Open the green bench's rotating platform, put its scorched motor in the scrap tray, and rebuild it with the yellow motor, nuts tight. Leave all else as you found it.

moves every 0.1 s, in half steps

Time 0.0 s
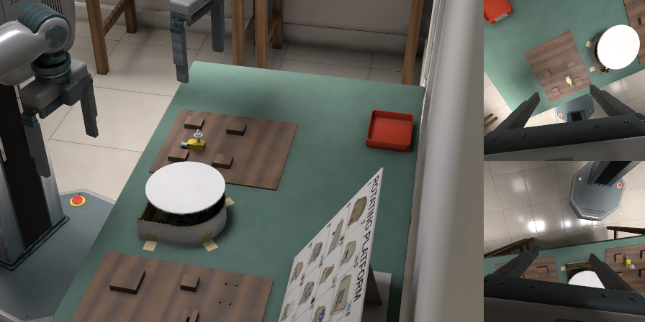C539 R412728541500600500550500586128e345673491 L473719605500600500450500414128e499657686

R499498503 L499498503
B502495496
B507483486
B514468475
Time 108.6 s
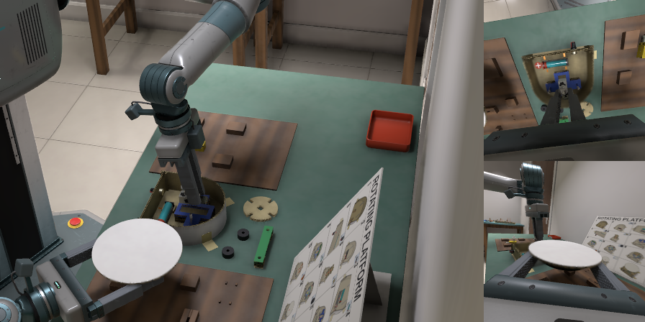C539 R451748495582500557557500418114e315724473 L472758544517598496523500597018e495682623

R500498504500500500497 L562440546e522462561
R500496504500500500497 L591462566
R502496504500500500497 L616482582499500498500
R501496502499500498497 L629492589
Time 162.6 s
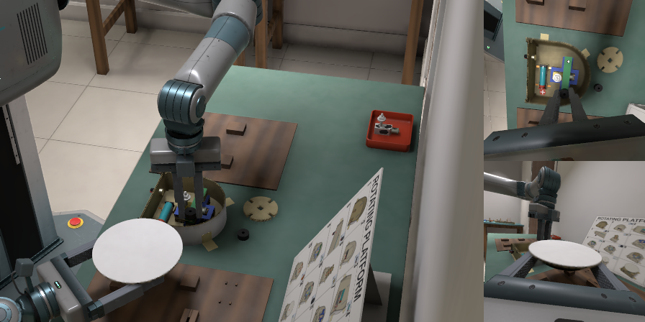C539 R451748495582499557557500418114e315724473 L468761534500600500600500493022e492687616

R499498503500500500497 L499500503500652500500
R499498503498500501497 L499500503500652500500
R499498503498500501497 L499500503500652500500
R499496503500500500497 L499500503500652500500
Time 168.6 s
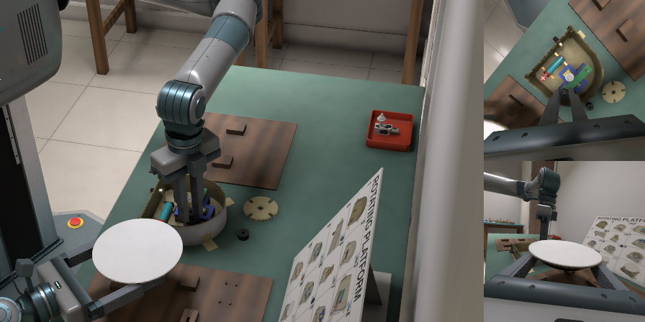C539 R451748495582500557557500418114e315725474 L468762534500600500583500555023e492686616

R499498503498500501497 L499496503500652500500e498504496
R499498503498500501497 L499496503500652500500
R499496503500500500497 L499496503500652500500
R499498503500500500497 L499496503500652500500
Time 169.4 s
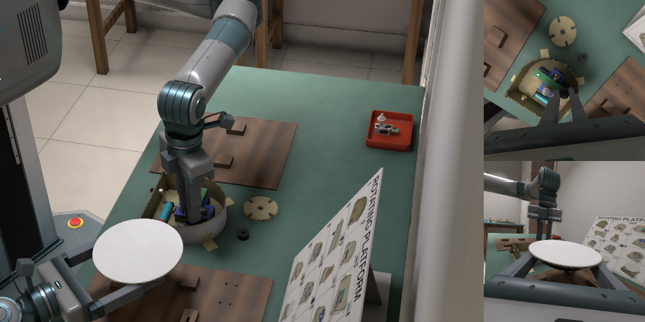C539 R451748495582500557557500418114e315725474 L468762534500600500544500410023e492688616

R499496503499500498497 L499496503500652500500
R499498503499500498497 L499496503500654500500e497500495
R499498503500500500497 L499496503500654500500
R499498503500500500497 L499496503500652500500
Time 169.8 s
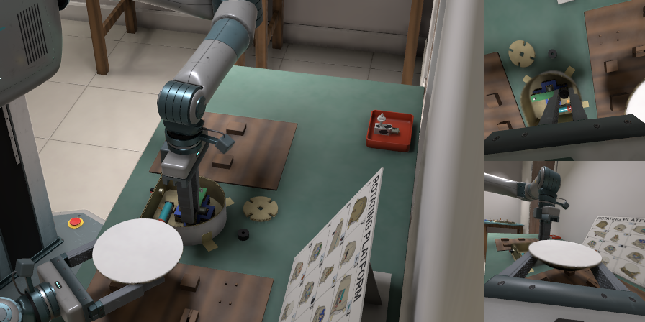C539 R451748495582500557557500418114e315725474 L468762534500600500461500408023e492688616

R499496503500500500497 L499496503500652500500
R499496503500500500497 L499496503500652500500
R499496503500500500497 L499496503500652500500
R499498503500500500497 L499496503500652500500
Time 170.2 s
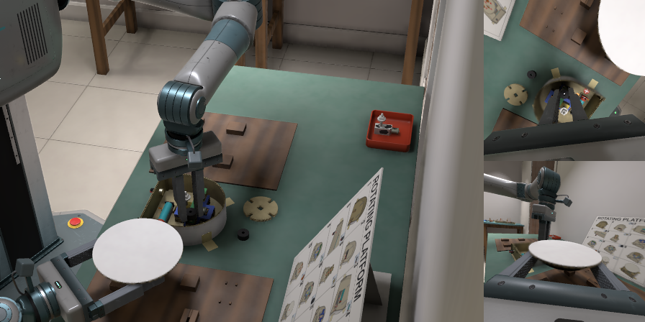C539 R451748495582500557557500418114e315725474 L468762534500600500405500468023e492689616

R499498503500500500497 L499496503500626500500
R499498503500500500497 L499496503500582500500
R499498503500500500497
R499498503498500501497
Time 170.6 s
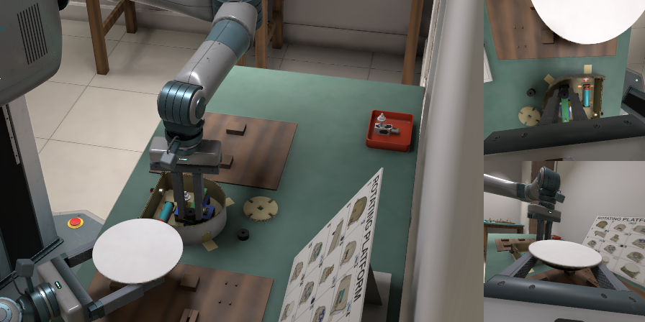C539 R451748495582500557557500418114e315725474 L468762534500600500401500513023e492689616

R499498503498500501497
R499496503500500500497
R497496504500500500497 L499496503500492500511
R497496504500500500497 L499496503500454500500
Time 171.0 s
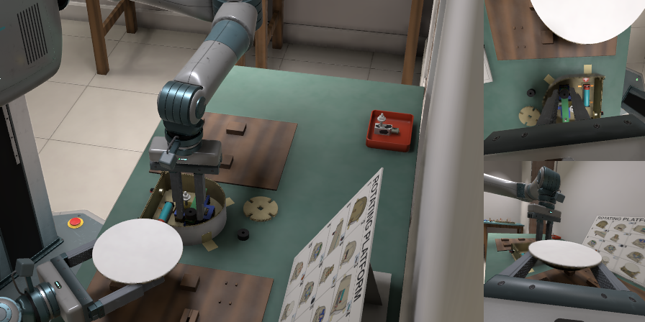C539 R451748495582500557557500418114e315725474 L468762534500600500401500511034e492689616

R499496503499500498497 L499496503500408500500
R499498503499500498497 L499498503500374500500
R501498502500500500497 L499498503500358500500e498496496
R499498503500500500497 L499498503498352501500
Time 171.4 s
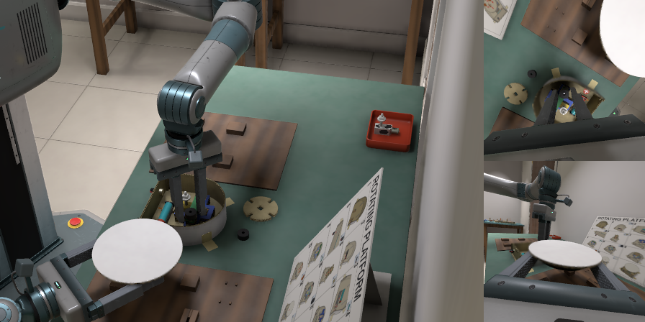C539 R451748495582500557557500418114e315725474 L468762534500600500415500447034e492689616

R499496503500500500497 L499498503498350501500
R499498503500500500497 L500500504500348500500
R501498502500502500497 L500500504500350500500
R501498502500500500497 L499498503500350500500e495494496
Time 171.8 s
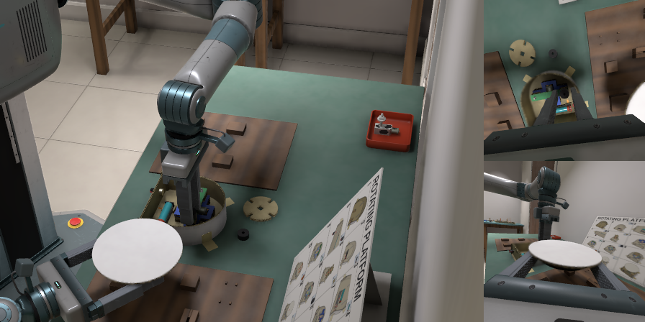C539 R451748495582500557557500418114e316724474 L468762534500600500483500402034e492688616

R499498503500500500497e504502495 L499498503500350500500
R499496503500500500497 L499498503500350500500
R499494503 L499496503498350501500
R498498505498500501497 L499498503498350501500
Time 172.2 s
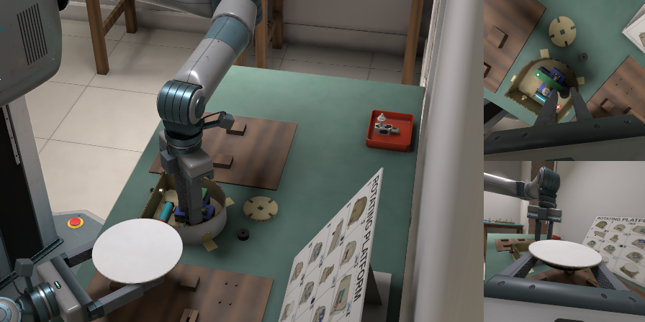C539 R451748495582500557557500418114e315724473 L468762534500600500562500421034e492687616

R500498504498500501497 L499498503498348501500
R499498503500500500497 L499498503500348500500
R499498503500500500497 L499498503500350500500
R499498503500500500497 L499498503500350500500
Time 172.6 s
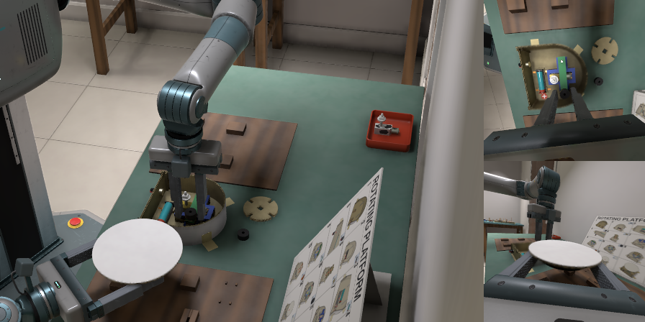C539 R451748495582500557557500418114e315724473 L468762534500600500600500494034e492686616

R499496503500500500497 L501498502500350500500
R499496503500500500497 L499498503500350500500
R499498503500500500497 L499498503500350500500
R499498503500500500497 L499498503500350500500
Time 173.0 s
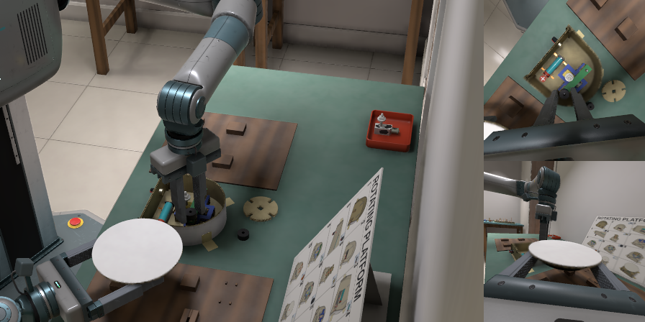C539 R451748495582500557557500418114e315724473 L468762534500600500572500570034e492686616

R499498503500500500497 L499498503500350500500e497492495
R500498504500500500497 L499498503500350500500
R500496504499500498497 L499496503500348500500
R499498503500500500497 L499498503500348500500
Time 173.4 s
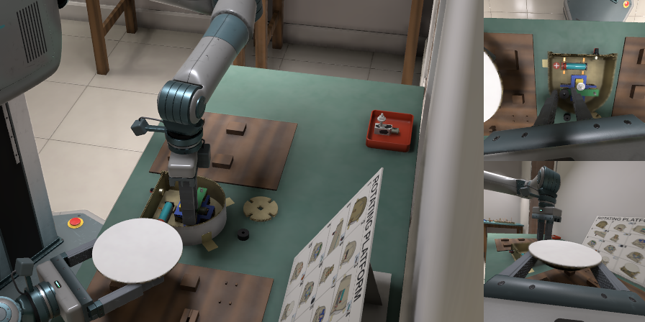C539 R451748495582500557557500418114e316723473 L468762534500600500495500600034e492684616

R499498503500500500497 L499498503500350500500
R499498503500500500497 L499498503500352500466
R499498503500500500497 L499498503500380500500
R499496503500500500497 L499498503500420500500
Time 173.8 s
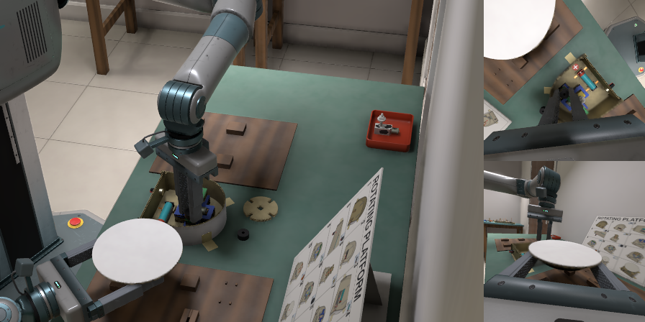C539 R451748495582500557557500418114e316724474 L468762534500600500428500569023e491684616

R499496503500500500497 L499498503500490500500
R499496503498500501497 L499498503500562500500
R499498503498500501497 L499498503500614500500
R499498503500500500497 L499498503499640498500e498506496
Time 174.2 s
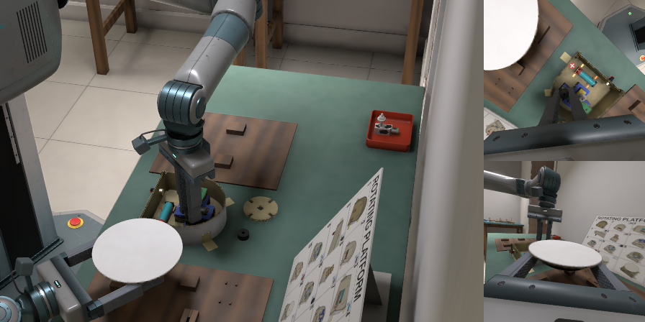C539 R451748495582500557557500418114e315723473 L468762534500600500452500588023e491684616

R499498503500500500497 L499498503500648500500
R499498503499500498497 L499498503500652500500
R499496503499500498497 L499498503500652500500
R500496504500500500497 L499498503500652500500
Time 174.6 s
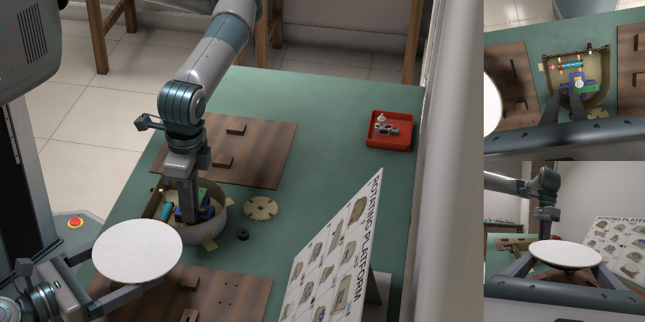C539 R451748495582500557557500418114e315724473 L468762534500600500533500594023e492685616

R499498503500500500497 L499498503498652501500
R499498503500500500497 L499498503500652500500
R499498503500500500497 L499498503500652500500
R499496503500500500497 L499498503500652500500
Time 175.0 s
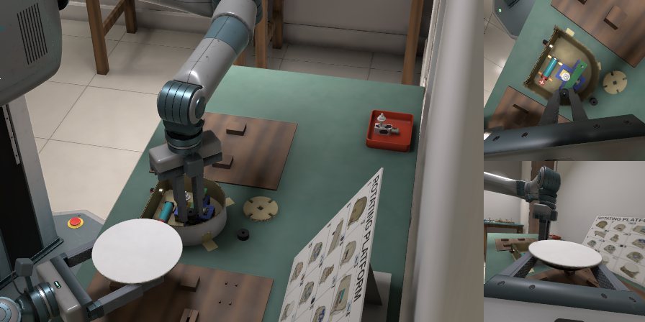C539 R451748495582500557557500418114e315724473 L468762534500600500593500537023e492686616

R499496503500500500497 L499498503500652500500
R499498503500500500497 L499498503500652500500e498504496
R499498503500500500497 L499498503500652500500
R499498503500500500497 L499498503500652500500
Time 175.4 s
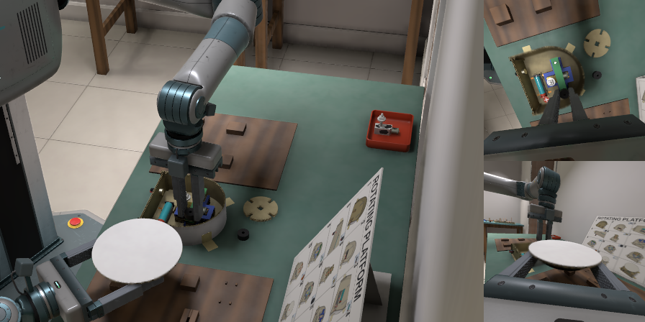C539 R451748495582500557557500418114e315724473 L468762534500600500589500455023e492687616

R501498502500500500497 L499498503500652500500
R501498502500500500497 L499498503500652500500
R499496503500500500497 L499498503500652500500
R499496503500500500497 L499498503500652500500
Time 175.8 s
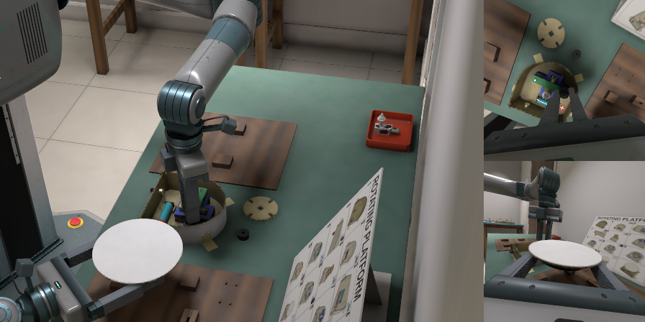C539 R451748495582500557557500418114e315724473 L468762534500600500525500403023e492688616

R499496503498500501497 L499498503500652500500
R499498503497500499497 L499498503500652500500
R499498503499500498497 L499498503500652500500
R499498503500500500497 L499498503500652500500
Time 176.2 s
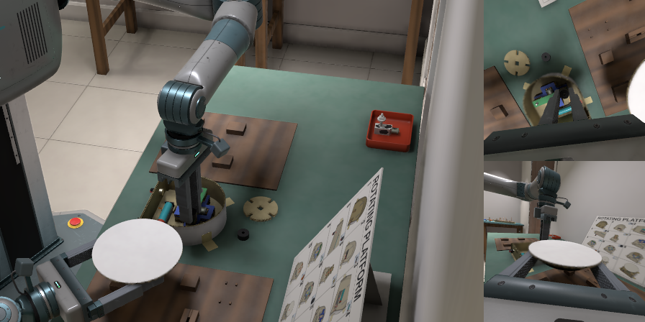C539 R451748495582500557557500418114e315724473 L468762534500600500444500417023e492689616

R500498504500500500497 L499498503500652500500
R500496504500500500497 L499498503500652500500
R499498503500500500497 L499498503500652500500
R499496503500500500497 L499498503500632500500
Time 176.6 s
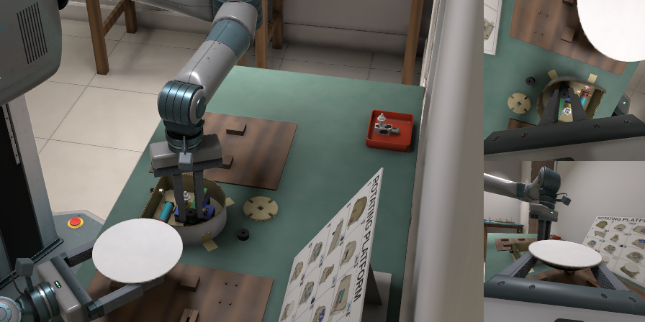C539 R451748495582500557557500418114e315724473 L468762534500600500401500487023e492690616

R499498503500500500497 L499498503500588500500
R499498503500500500497
R499498503500500500497
R499496503500500500497
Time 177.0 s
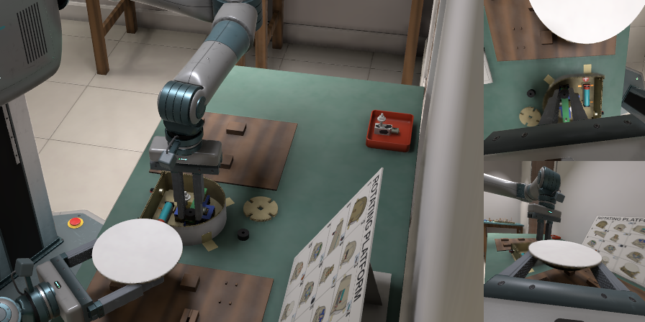C539 R451748495582500557557500418114e315724474 L468762534500600500401500515023e492690616

R499496503500500500497
R499496503500500500497e504504500 L499498503500494500511e498494496
R499498503500500500497e506502499 L499498503500458500500
R499498503500500500497 L499498503500412500500
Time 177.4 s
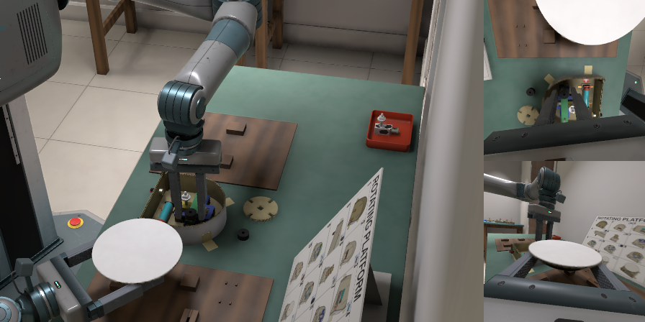C539 R451748495582500557557500418114e315724473 L468762534500600500400500504034e492689616

R499498503500500500497 L499498503500376500500
R499498503500500500497 L499498503500358500500
R499498503500500500497 L499498503500352500500
R499498503500500500497 L499498503500350500500
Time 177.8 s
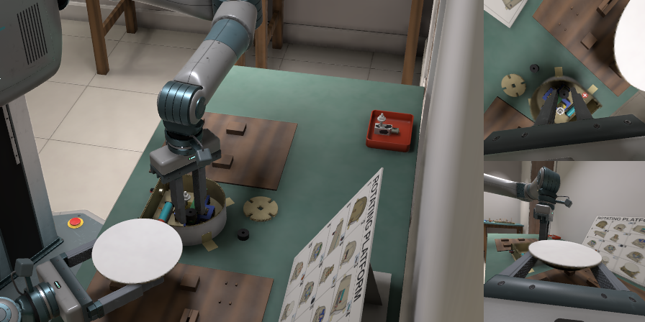C539 R451748495582500557557500418114e315724473 L468762534500600500426500433034e492689616

R499498503498500501497 L499498503500348500500
R500496504497500499497 L499498503500348500500
R500496504499500498497 L499498503500348500500
R500496504500500500497 L500498504500350500500
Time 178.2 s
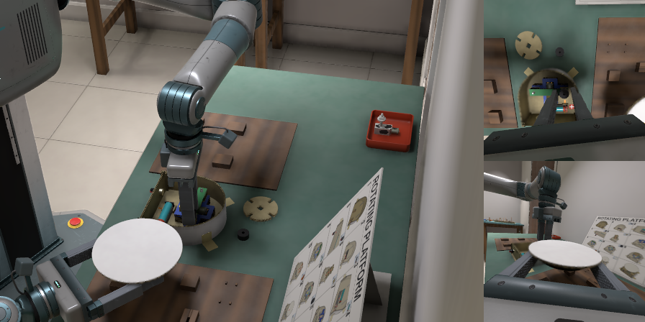C539 R451748495582500557557500418114e315724473 L468762534500600500501500400034e492688616

R499498503500500500497 L499498503498350501500e499494498
R501498502500500500497 L499498503498350501500
R499498503500500500497 L499496503498350501500
R499496503500500500497 L499498503500350500500
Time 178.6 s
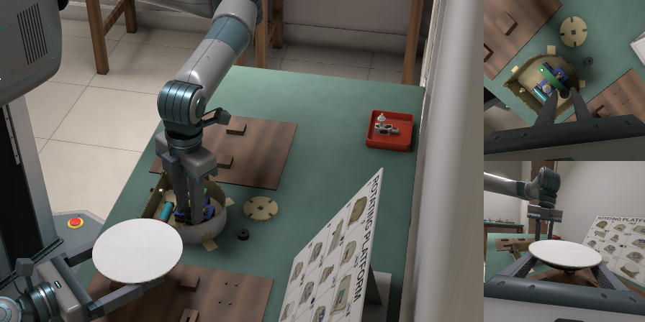C539 R451748495582500557557500418114e315724473 L468762534500600500575500434034e492687616

R499498503500500500497 L501498502500350500500
R499498503500500500497 L501498502500348500500
R499498503500500500497 L499498503500348500500
R499496503500500500497 L499498503500348500500
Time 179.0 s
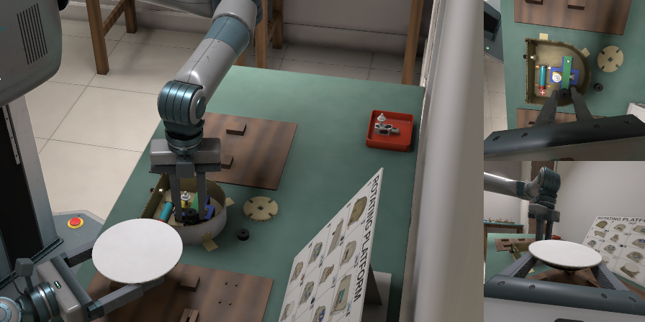C539 R451748495582500557557500418114e315724473 L468762534500600500599500513034e492687616

R499496503500500500497 L499498503500350500500
R499496503500500500497 L499498503500350500500
R499498503500500500497 L499498503500350500500e497492495
R499498503500500500497 L499498503500350500500
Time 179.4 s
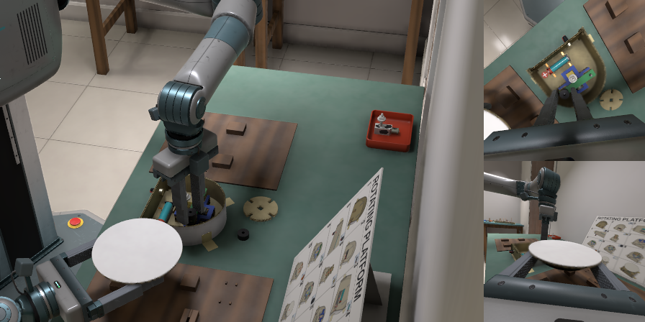C539 R451748495582500557557500418114e315724473 L468762534500600500557500582034e492686616

R499498503500500500497 L499496503500350500500
R499498503498500501497 L499498503500348500500
R501498502498500501497 L499498503500348500500
R501498502499500498497 L499498503500348500500
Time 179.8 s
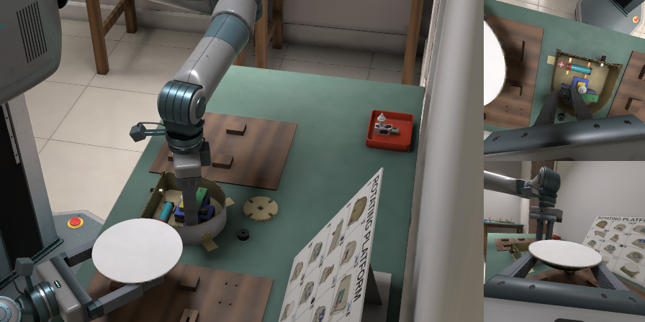C539 R451748495582500557557500418114e315723473 L468762534500600500476500597034e492685616

R499498503500500500497 L499498503500350500466e496488497
R499498503500500500497 L499498503500376500500
R499496503500500500497 L499498503500416500500
R499496503500500500497 L499498503500484500500
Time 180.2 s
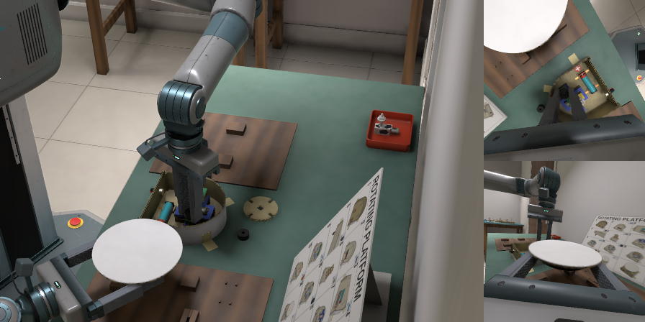C539 R451748495582500557557500418114e315724473 L468762534500600500423500563022e491683616

R500496504500500500497 L499498503500556500500
R500498504500500500497 L499498503500610500500
R499498503500500500497 L499498503500638500500
R499498503499500498497 L499498503500648500500
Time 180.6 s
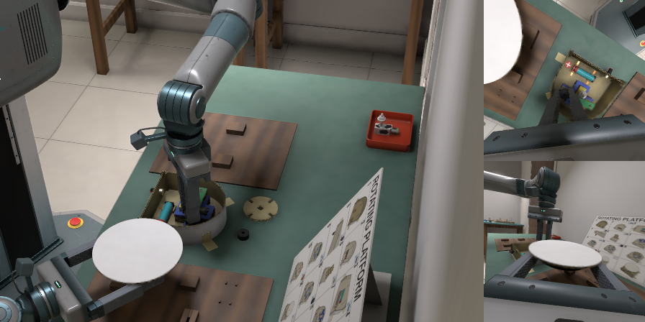C539 R451748495582500557557500418114e315724473 L468762534500600500469500595022e491684616

R499498503499500498497 L499498503500650500500
R499498503500500500497 L499498503500652500500
R499496503500500500497 L499498503499652498500
R499496503500500500497 L499498503499652498500
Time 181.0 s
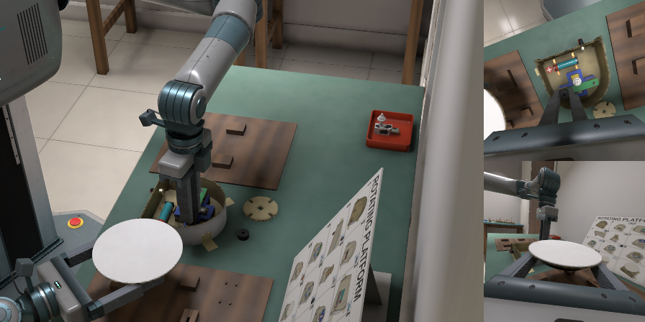C539 R451748495582500557557500418114e315724473 L468762534500600500550500587022e492686616

R499496503500500500497 L499498503499652498500
R499498503500500500497 L499498503499652498500
R499498503500500500497 L499498503499652498500
R499498503500500500497 L499498503500652500500
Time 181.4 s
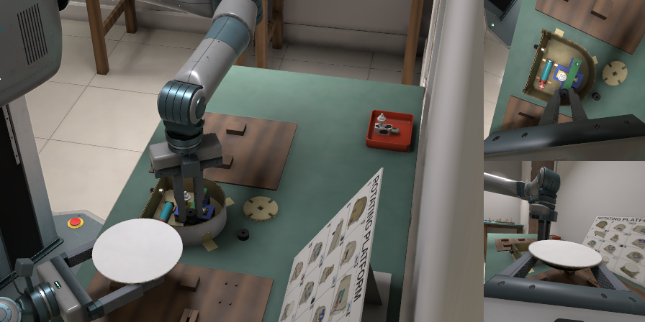C539 R451748495582500557557500418114e315724473 L468762534500600500598500520022e492687616

R499498503500500500497 L499498503500652500500
R499498503500500500497 L499498503500652500500e497500495
R499498503498500501497 L499498503500652500500
R499496503498500501497 L499498503500652500500
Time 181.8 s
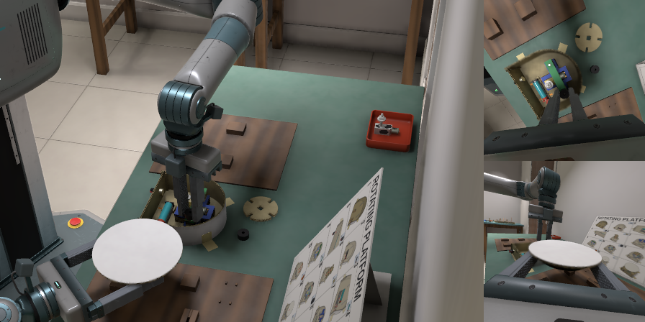C539 R451748495582500557557500418114e315724473 L469762534500600500580500439022e492687616

R499496503500500500497 L499498503500652500500
R499496503500500500497 L499498503500652500500
R500498504500500500497 L499498503500652500500
R500498504500500500497 L499498503500652500500
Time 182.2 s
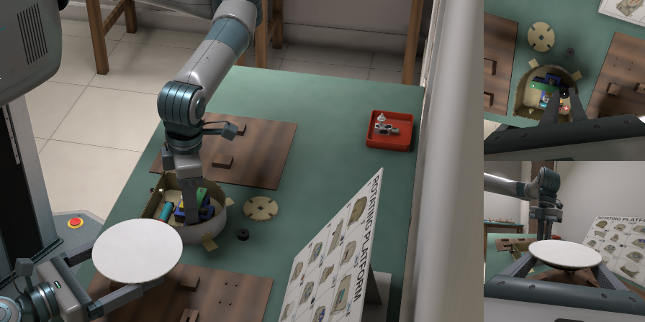C539 R451748495582500557557500418114e315724473 L469762534500600500507500400022e492688616

R499498503500500500497 L499498503500652500500
R499498503499500498497 L499498503500652500500
R499496503499500498497 L499498503500652500500
R499496503500500500497 L499498503500652500500
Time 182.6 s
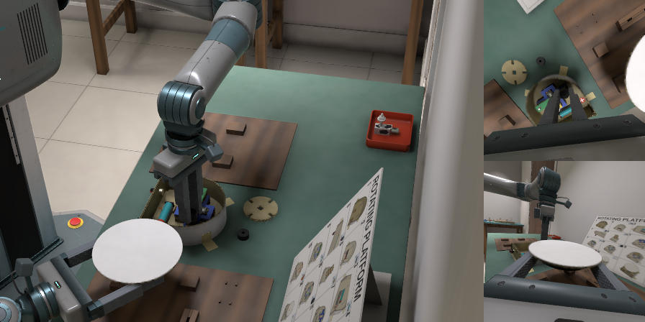C539 R451748495582500557557500418114e315724473 L469762534500600500430500429022e492689616

R499496503500500500497 L499498503500652500500
R499498503500500500497 L499498503500652500500
R499498503500500500497 L499498503500636500500
R499498503500500500497 L499498503500592500500
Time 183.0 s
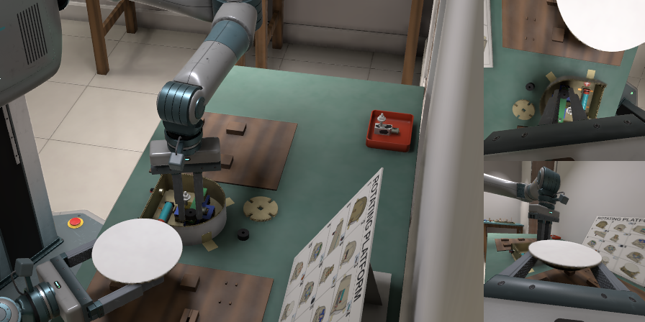C539 R451748495582500557557500418114e315724473 L468762534500600500400500501022e492690616

R499496503500500500497
R499498503500500500497
R499498503500500500497
R501498502500500500497
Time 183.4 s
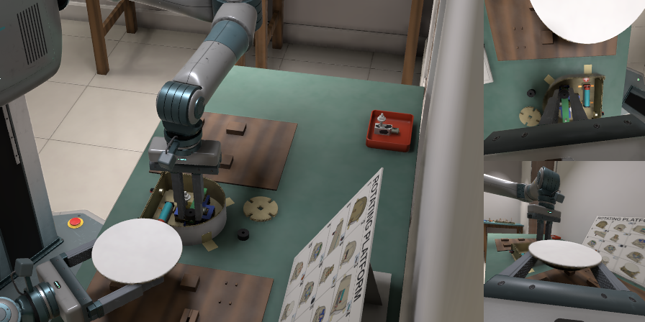C539 R451748495582500557557500418114e315724473 L468762534501600500401501514022e492690616

R501498502500500500497 L499498503501498502511
R499496503498500501497 L499498503499464503500
R499496503498500501497 L499498503499418503500e498494496
R499496503500500500497 L499498503498378501500
